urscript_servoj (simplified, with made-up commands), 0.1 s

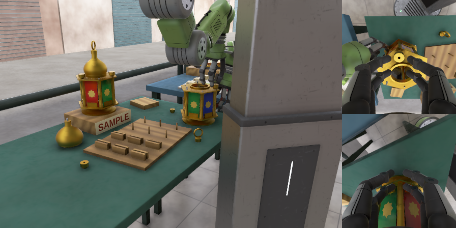R joints -15 -21 49 65 163 117 -44, 392 -18 42, -13 35 -93, -93 -36 0, 17, tips 19 -17 147, 18 17 147, -18 17 146, -18 -16 147. L joints -39 -42 72 84 113 148 108, 331 28 171, 8 7 -99, -67 74 0, 34, tips 19 25 146, 18 -25 147, -18 -25 146, -18 25 147. Torso joints 798. Base. Camera -697 400 422, 92 -19 -34, -20 -98 0
right: servoj([-0.2625, -0.3691, 0.8617, 1.1302, 2.8400, 2.0352, -0.7659])
right: rq_move(220)
right: set_thumb([0.019, -0.017, 0.147])
right: set_index([0.018, 0.017, 0.147])
right: set_middle([-0.018, 0.017, 0.146])
right: set_ring([-0.018, -0.016, 0.147])
left: servoj([-0.6815, -0.7322, 1.2529, 1.4667, 1.9788, 2.5795, 1.8901])
left: rq_move(187)
left: set_thumb([0.019, 0.025, 0.146])
left: set_index([0.018, -0.025, 0.147])
left: set_middle([-0.018, -0.025, 0.146])
left: set_ring([-0.018, 0.025, 0.147])
set_torso([0.798])
set_base([0.000, 0.000, 0.0000])

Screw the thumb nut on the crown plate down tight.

right: servoj([-0.2674, -0.3671, 0.8502, 1.1263, 2.8419, 2.0161, -0.7553])
right: set_middle([-0.018, 0.019, 0.148])
right: set_ring([-0.018, -0.017, 0.147])
left: servoj([-0.6819, -0.7360, 1.2600, 1.4650, 1.9748, 2.5852, 1.8854])
left: rq_move(197)
left: set_thumb([0.019, 0.021, 0.146])
left: set_index([0.018, -0.020, 0.146])
left: set_middle([-0.018, -0.020, 0.145])
left: set_ring([-0.018, 0.020, 0.146])
set_base([0.000, 0.000, 0.0001])
